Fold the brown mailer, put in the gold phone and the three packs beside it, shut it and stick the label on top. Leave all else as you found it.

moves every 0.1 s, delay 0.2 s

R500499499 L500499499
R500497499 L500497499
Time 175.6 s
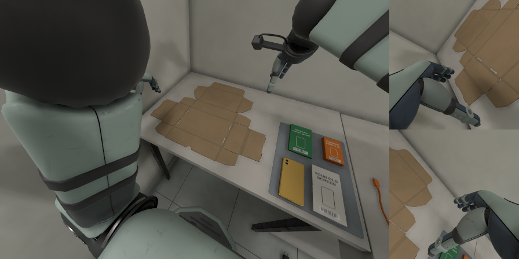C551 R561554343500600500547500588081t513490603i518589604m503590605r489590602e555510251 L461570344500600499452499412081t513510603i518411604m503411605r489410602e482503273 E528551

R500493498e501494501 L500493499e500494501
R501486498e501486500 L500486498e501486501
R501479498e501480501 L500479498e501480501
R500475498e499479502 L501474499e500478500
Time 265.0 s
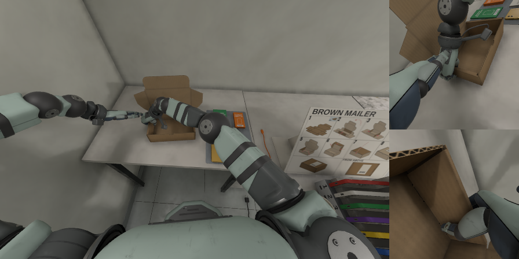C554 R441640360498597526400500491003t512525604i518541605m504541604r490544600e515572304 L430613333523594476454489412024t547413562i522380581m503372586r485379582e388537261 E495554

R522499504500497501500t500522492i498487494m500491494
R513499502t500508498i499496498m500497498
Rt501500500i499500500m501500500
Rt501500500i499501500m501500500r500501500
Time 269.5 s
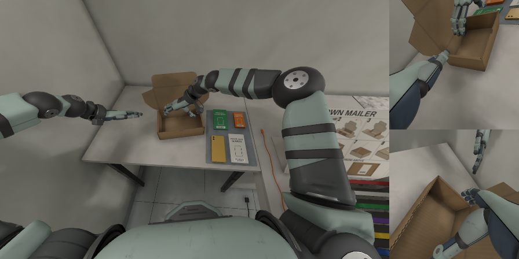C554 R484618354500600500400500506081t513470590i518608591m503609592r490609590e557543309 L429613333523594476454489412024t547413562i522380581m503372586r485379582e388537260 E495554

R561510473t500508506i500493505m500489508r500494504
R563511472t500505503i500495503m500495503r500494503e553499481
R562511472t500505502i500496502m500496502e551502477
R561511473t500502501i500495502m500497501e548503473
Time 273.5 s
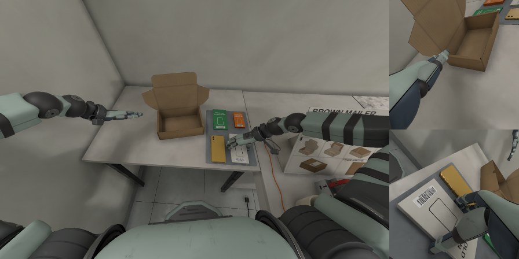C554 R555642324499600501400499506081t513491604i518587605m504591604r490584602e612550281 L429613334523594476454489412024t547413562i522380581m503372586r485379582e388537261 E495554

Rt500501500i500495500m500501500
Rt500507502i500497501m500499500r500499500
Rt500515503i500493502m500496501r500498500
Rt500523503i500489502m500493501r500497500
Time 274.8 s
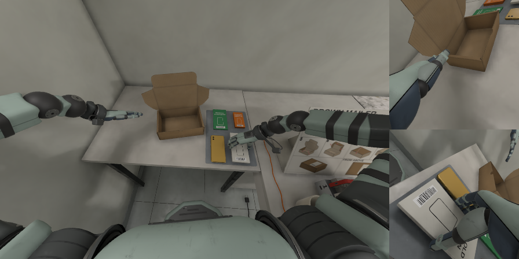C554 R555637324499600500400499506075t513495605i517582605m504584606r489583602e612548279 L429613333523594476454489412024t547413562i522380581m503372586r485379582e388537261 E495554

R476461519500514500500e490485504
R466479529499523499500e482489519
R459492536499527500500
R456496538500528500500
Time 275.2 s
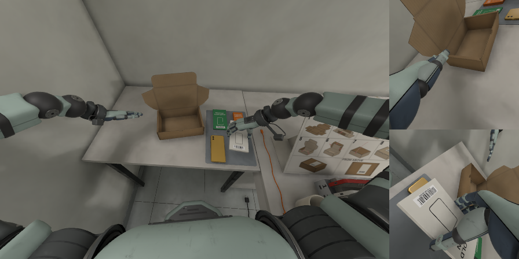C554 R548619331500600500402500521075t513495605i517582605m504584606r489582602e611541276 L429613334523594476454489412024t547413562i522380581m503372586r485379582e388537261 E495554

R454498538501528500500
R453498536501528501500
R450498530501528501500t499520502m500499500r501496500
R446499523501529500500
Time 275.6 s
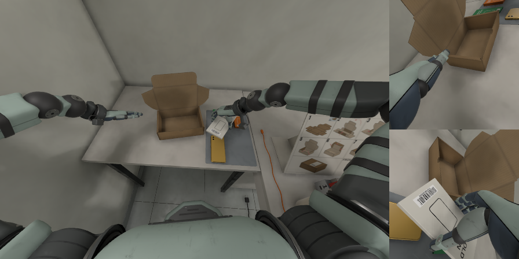C554 R529618346501600499418501558075t513495605i517582605m504584606r489582602e598537289 L429613333523594476454489412024t547413562i522380581m503372586r485379582e388537261 E495554

R441500515501529500500
R437501509501528500500e426499522
R437502506501528500500
R440506506501527500500
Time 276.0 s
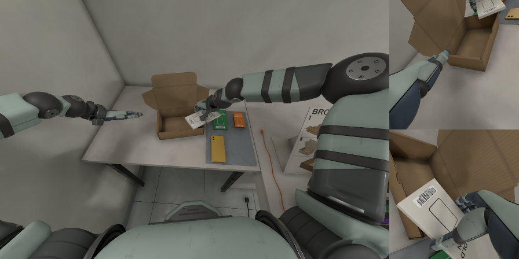C554 R506618355500600499449501586075t513495605i518582605m504584606r490582602e573533301 L429613333523594476454489412024t547413562i522380581m503372586r485379582e388537260 E495554

R452522505501521500500
R467538503500514500500
R486544503500508501500
R497540503501503501500t499515502i500489501r500496501
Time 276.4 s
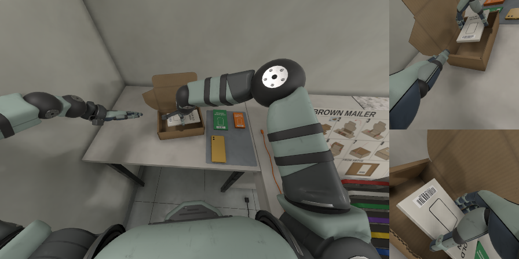C554 R483625358501600500481500598075t513495605i518582605m504584606r490582602e542537306 L430614333523594476454489412024t547413562i522380581m503372586r485379582e389537261 E495554

R502530501t500505501i500496501m500499500r500499500
R501520500t500499500i500501500m500501500r500501500
R500510499
Ri500501500m500502500r500501500
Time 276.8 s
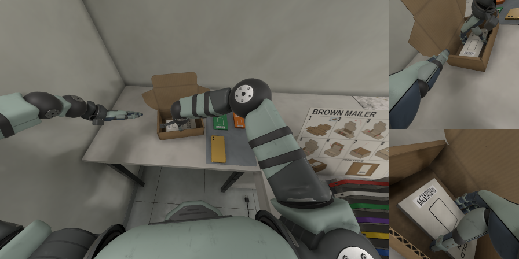C554 R480640359500600500485500599077t512494604i518583605m504584606r490583602e533549308 L430613333523594476454489412024t547413562i522380581m503372586r485379582e388537260 E495554

Rt500501500r500501500
Rt500499500i500503500m500504500r500503500
Rt500494497i500507498m500509497r500507499
Rm500511497r500507499
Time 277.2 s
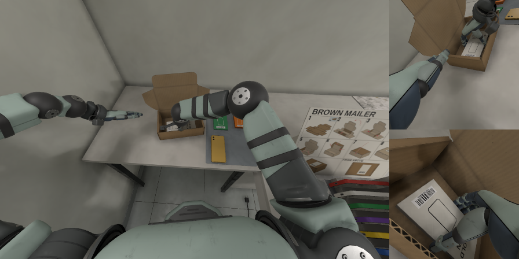C554 R480642359500600500485500599080t513493604i518585605m503585606r490584602e533551309 L430613333523594476454489412024t547413562i522380581m503372586r485379582e388537261 E495554

Rt500496499m500506498r500505499
Rm500501500
Rm500497501
hold
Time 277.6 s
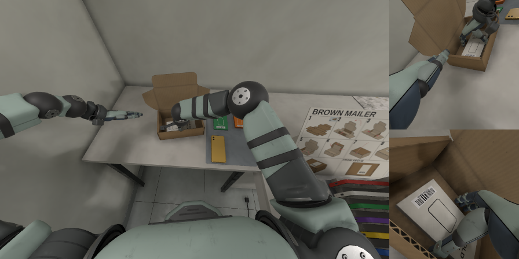C554 R480642359500600500485500599081t513487602i518591603m503595603r490592601e533551309 L430614333523594476454489412024t547413562i522380581m503372586r485379582e388537261 E495554

hold
R501490499
R501472498
R505456497500498500500e513474494
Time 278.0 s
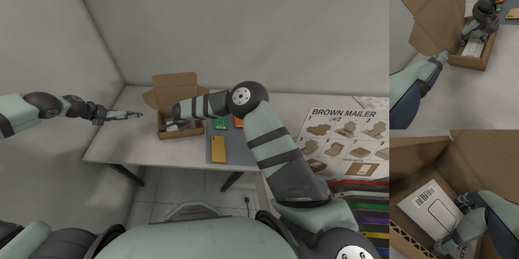C554 R480641359500600500485500599081t513487602i518592603m503592604r490592601e533551309 L430614333523594476454489412024t547413562i522380581m503372586r485379582e388537261 E495554

R513448495500496500500e524468493
R526454496500490500500
R541471497500479500500
R554488498499472500500
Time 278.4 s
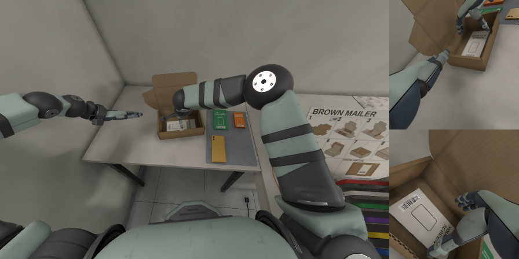C554 R484623358500600500481500598081t513487602i518592603m503592604r490592601e539541306 L430613333523594476454489412024t547413562i522380581m503372586r485379582e388537260 E495554

R561495498499469500500
R561498497500469500500
R560500494500469500500
R552503486500468500500e554513483
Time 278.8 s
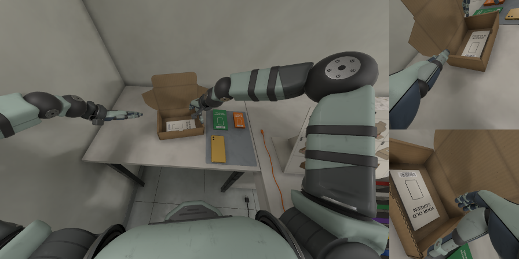C554 R506618357500600500444500583081t513487602i518592603m503592604r490592601e566533303 L429613333523594476454489412024t547413562i522380581m503372586r485379582e388537261 E495554

R540510472500468500500
R529517457500469500500
R518521446500469500500
R512521443500471500500
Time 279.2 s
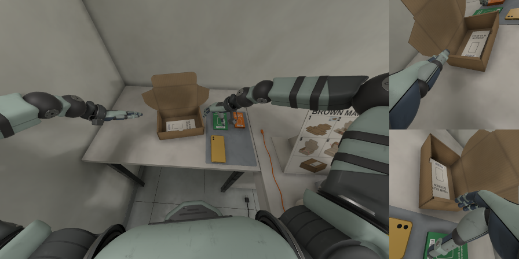C554 R526622346500600500410500544081t513487602i518592603m503592604r490592601e593538293 L429613333523594476454489412024t547413562i522380581m503372586r485379582e388537260 E495554

R509520447500474500500
R507515461500480500500
R503507481
hold
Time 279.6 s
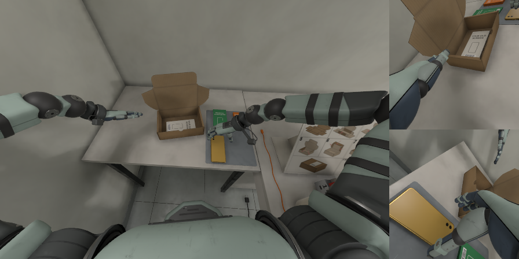C554 R530629327499600501401499511081t513487602i518592603m503592604r490592601e599540290 L429613333523594476454489412024t547413562i522380581m503372586r485379582e388537261 E495554

hold
hold
hold
R499515499
R498529498500502499500
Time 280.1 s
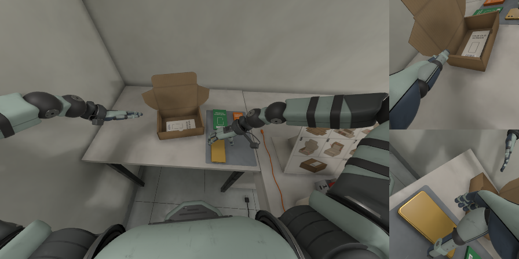C554 R531630324499600500400499506081t513487602i518592603m503592604r490592601e600540289 L429613333523594476454489412024t547413562i522380581m503372586r485379582e388537261 E495554

R499530498e495519514
R500521499
R500511499
R500503499
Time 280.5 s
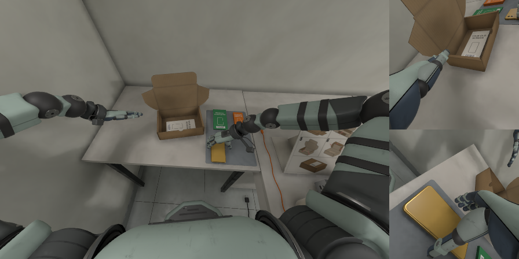C554 R530639324500600500400500508081t513487602i518592603m503592604r490592601e598545293 L429613333523594476454489412024t547413562i522380581m503372586r485379582e388537261 E495554

hold
Rt500503501i500499501m500499501r500499501
Rt500506502i500496502m500495501r500496501
Ri500495502
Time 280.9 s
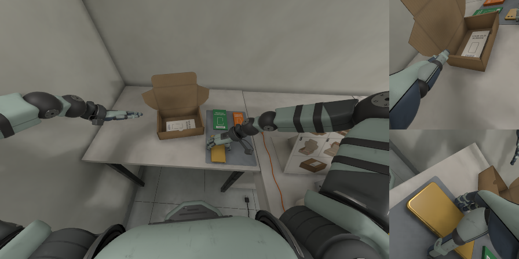C554 R530642324500600500400500508081t513487602i518592603m503591604r490592601e598547294 L429613333523594476454489412024t547413562i522380581m503372586r485379582e388537261 E495554

Ri500494502r500496501
Rr500495500
Ri500495501r500495500
Rt500505500i500495500r500495500
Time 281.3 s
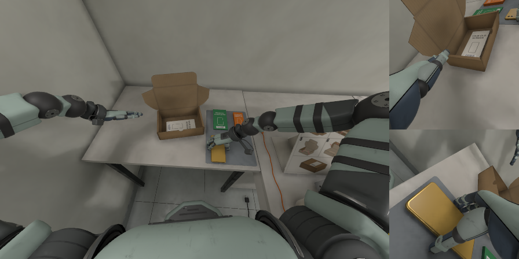C554 R530642324500600500400500508081t513492604i518587605m503590604r490588602e599547294 L429613333523594476454489412024t547413562i522380581m503372586r485379582e388537261 E495554

Rt500506500r500495500
Rt500506500i500496500r500495500
Rt500506500i500495500m500501500r499500500
Rt500506500i500495500r500501500
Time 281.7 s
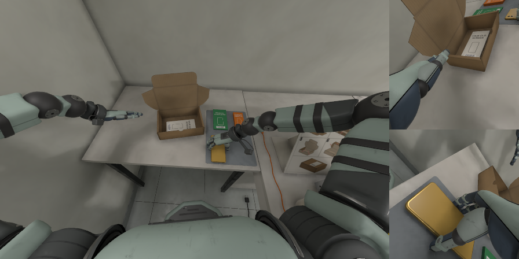C554 R530642324500600500400500508078t513496604i518582605m503590604r490582602e598547294 L429613333523594476454489412024t547413562i522380581m503372586r485379582e388537261 E495554

Rt500502500i500494500
Rt500505501i500497501m500499501r500499500
Rt500513501i500493501m500496501r500498500
Rt501521500i500489501m500494501r500497500
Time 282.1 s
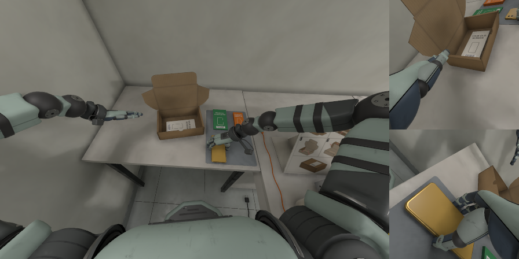C554 R530642324500600500400500508074t513499604i518580605m503591604r490582602e598547294 L429613333523594476454489412024t547413562i522380581m503372586r485379582e388537261 E495554

Rt501523500i500487501m500493501r500496501
Rt501523499
Ri499486501m500494501
Rr500497500
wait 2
R501483499
R501464500
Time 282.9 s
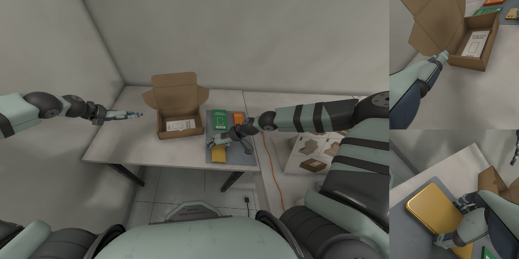C554 R530642324500600500400500508070t513502605i517580605m503589605r489581602e598547294 L429613334523594476454489412024t547413562i522380581m503372586r485379582e388537261 E495554

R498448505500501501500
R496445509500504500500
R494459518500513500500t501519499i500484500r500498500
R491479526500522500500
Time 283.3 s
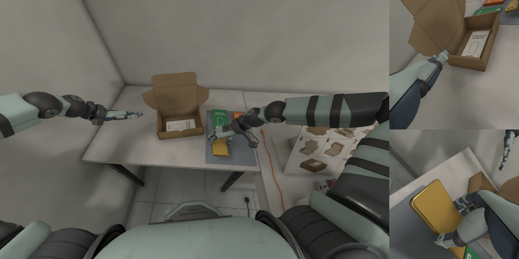C554 R530626326499600500400499509067t512503605i517581605m503584606r489578602e600540289 L429613333523594476454489412024t547413562i522380581m503372586r485379582e388537261 E495554

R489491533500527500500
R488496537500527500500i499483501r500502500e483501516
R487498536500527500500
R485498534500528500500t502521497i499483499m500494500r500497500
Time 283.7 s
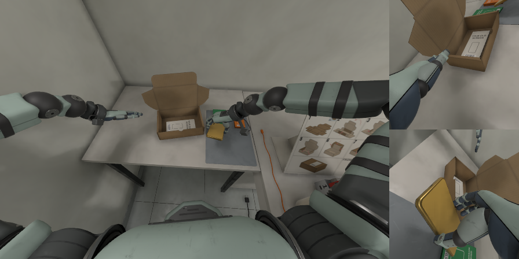C554 R526618338500600500408500540066t512504605i518581605m503584606r489577602e596534288 L429613333523594476454489412024t547413562i522380581m503372586r485379582e388537261 E495554

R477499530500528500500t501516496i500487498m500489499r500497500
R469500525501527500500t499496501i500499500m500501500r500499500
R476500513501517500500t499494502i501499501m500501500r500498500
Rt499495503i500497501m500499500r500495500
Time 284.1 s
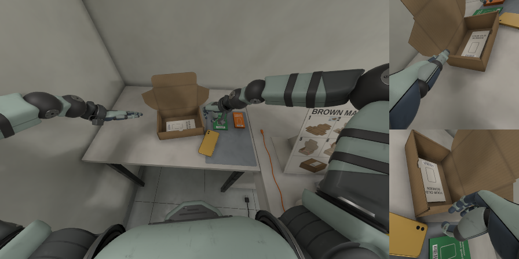C554 R517618352500600499432501573025t514529602i517558604m503576605r489576602e585533296 L429613333523594476454489412024t547413562i522380581m503372586r485379582e388537261 E495554

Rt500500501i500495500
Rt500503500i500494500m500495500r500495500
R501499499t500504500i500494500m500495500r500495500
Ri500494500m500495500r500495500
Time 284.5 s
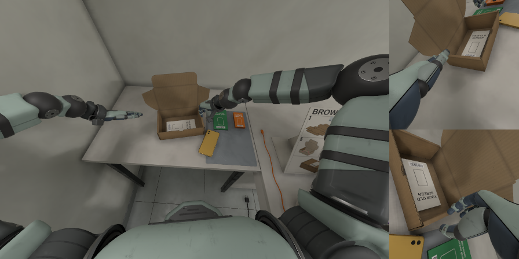C554 R513618354500600500440500580031t513523605i517556606m503576605r490571602e578532299 L429613333523594476454489412024t547413562i522380581m503372586r485379582e388537261 E495554

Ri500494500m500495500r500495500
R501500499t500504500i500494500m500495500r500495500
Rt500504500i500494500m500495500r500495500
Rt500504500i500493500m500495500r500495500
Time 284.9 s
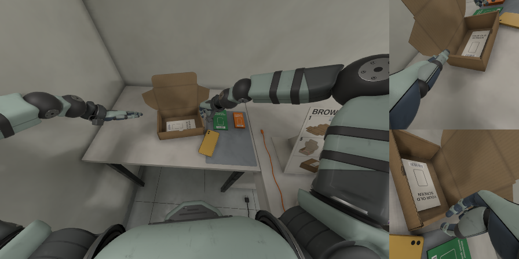C554 R513618354500600500439500580021t513526605i518549606m503570605r490565602e578532299 L429613333523594476454489412024t547413562i522380581m503372586r485379582e388537261 E495554

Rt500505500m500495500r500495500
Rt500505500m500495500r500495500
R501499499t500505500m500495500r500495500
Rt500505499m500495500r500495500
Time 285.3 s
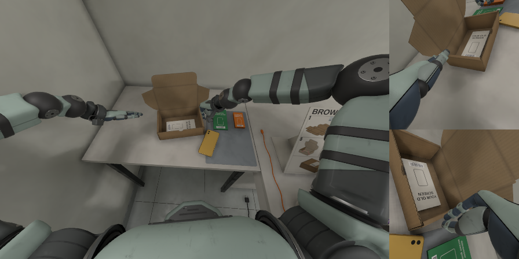C554 R513618354500600500439500579009t513531605i518542605m504564605r490559602e578533299 L429613333523594476454489412024t547413562i522380581m503372586r485379582e388537261 E495554

R501499497500499500500t500497499i500506500m500488499r500493500
R503501488500493500500t500493499i500511500m500493500r500498500
R506503478500485500500t500489500i500513500m500499500r500504500
R508504473500482500500t500488500i500514500m500507500r500509500
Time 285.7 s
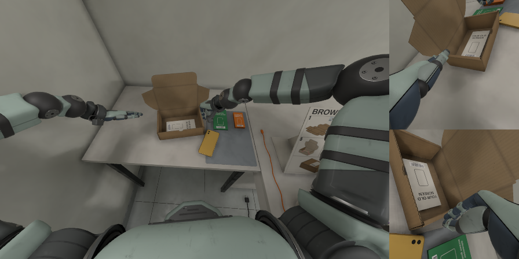C554 R513618353500600500438500578004t513532605i518544606m504554605r490552602e578532299 L429613333523594476454489412024t547413562i522380581m503372586r485379582e388537261 E495554

R507504472500481501500t500488500i500513500m500510500r500509500
R507505473500481501500t500488500i500512500m500511500r500510500 L501499499
R507505473500481500500t500488500i500512500m500511500r500511500
R506508475500481500500t500488500i500511500m500511500r500512500
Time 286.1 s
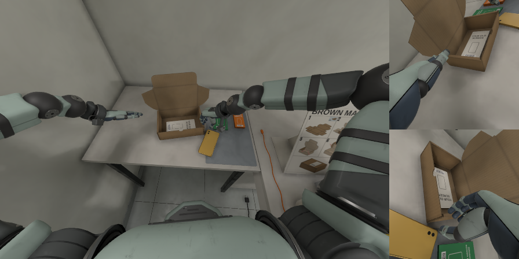C554 R516620343500600500420500560030t513518605i518561605m503561605r490561602e585533296 L429613333523594476454489412024t547413562i522380581m503372586r485379582e388537261 E495554

R505513478500482500500t500488500i500511500m500511500r500512500
R504519485500489500500t500488500i500511500m500511500r500512500
R503523491t500488500i500511500m500512500r500511500
R501525496t500489499i500509500m500512500r500511499
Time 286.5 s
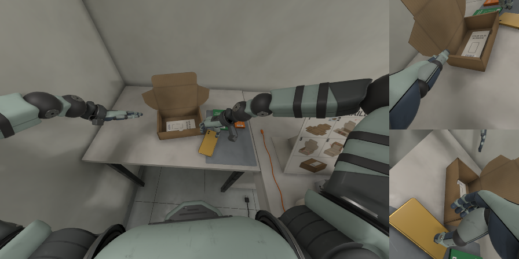C554 R518624333500600500407500537058t512504605i518575606m503575605r489576603e591535294 L429613333523594476454489412024t547413562i522380581m503372586r485379582e388537261 E495554

R501522498t500491498i500509498m500511499r500510499
R500513499500500500500i500506498
hold
Rm500501500
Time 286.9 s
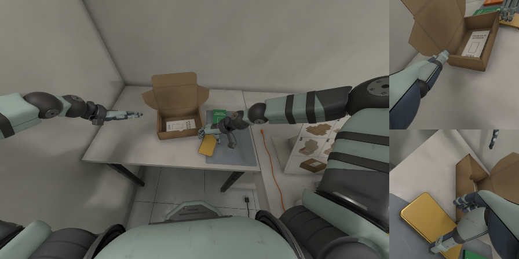C554 R518634331500600500407500536081t512491604i518587605m503589605r489589602e591541297 L429613333523594476454489412024t547413562i522380581m503372586r485379582e388537261 E495554

R501499499
R501501499e502505501
R501510499500502500500
R501519499500504500500
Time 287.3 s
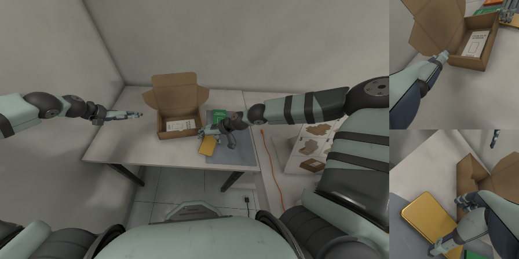C554 R518634332500600500407500536081t512489603i518590604m503591605r489591602e590541298 L429613333523594476454489412024t547413562i522380581m503372586r485379582e388537261 E495554

R501520499
R501516500
R501508499
hold
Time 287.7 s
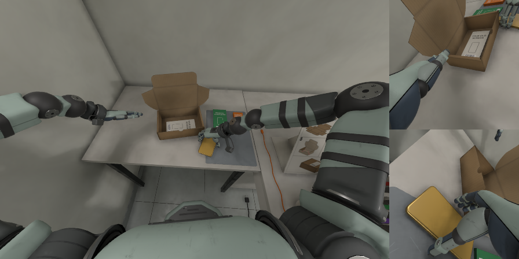C554 R519641331500600500408500539081t512489603i518590604m503591605r489591602e590546300 L429613333523594476454489412024t547413562i522380581m503372586r485379582e388537261 E495554

hold
Rt501502501i500499501m500497501r500498500
Rt501505502i500496502m500494501r500495500
hold
Ri500496501r500494500
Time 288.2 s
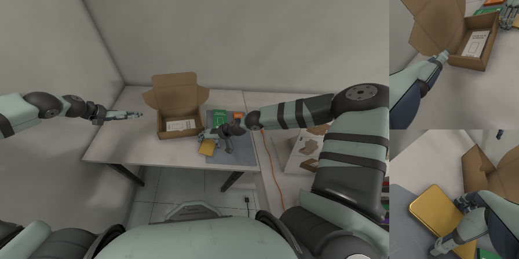C554 R519642332500600500408500539081t512489603i518590604m503591605r489590602e590547301 L429613333523594476454489412024t547413562i522380581m503372586r485379582e388537261 E495554

R500501499t500506501i500495500m500495500r500494500
Ri500497500m500495500r500494500
Rt500503501i500502499m500495500r500494500
Rt500505501i500505499m500494501r500494500
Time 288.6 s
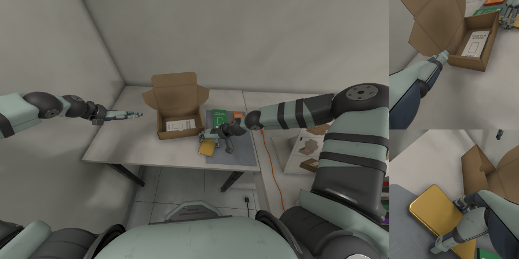C554 R518642332500600500408500539081t512491604i518583606m503588605r490583602e590547301 L429613333523594476454489412024t547413562i522380581m503372586r485379582e388537261 E495554

Rt501508501m500494501r500499500
Rt501507500m500495500
Rt501506500i500503499m500495500
Rt500508501m500495500
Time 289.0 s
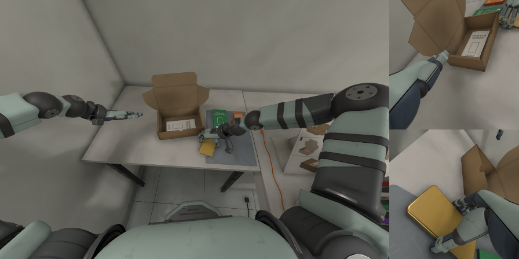C554 R518642332500600500408500539077t512493604i518584606m503583605r489578602e590547301 L429613333523594476454489412024t547413562i522380581m503372586r485379582e388537261 E495554

Rt500508501m500495500
Rt500508501m500495500
Rm500499500
hold
hold
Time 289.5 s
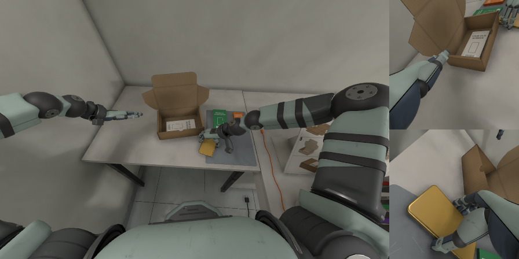C554 R518642332500600500408500539073t512496604i517585606m503579605r489579602e589547301 L429613334523594476454489412024t547413562i522380581m503372586r485379582e388537261 E495554

hold
Rt501503500r500499500
Rt501511501i500498500m500497500r500498500
Rt501519501i500493501m500495500r500497501
Rt501525501i500491502m500493500r500496501
Ri500495501
Rt501525500m500493500
Rt501524500
